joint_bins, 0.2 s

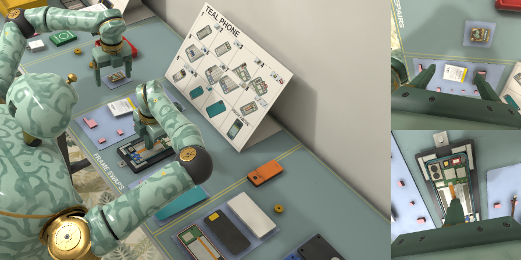R joints 132 10 -102 95 -100 96 -129, 518 7 27, 0 0 -100, 0 -100 0, 0. L joints 131 50 -91 103 -118 126 -89, 543 250 104, 0 -1 -100, 99 -15 0, 91. Torso joints 117. Base. Camera -48 -757 1145, 48 48 -74, 78 -62 10

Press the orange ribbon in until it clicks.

133 128 130 128 131 132 126 0 129 128 128 129 128 128 129 212 128 128 128 128
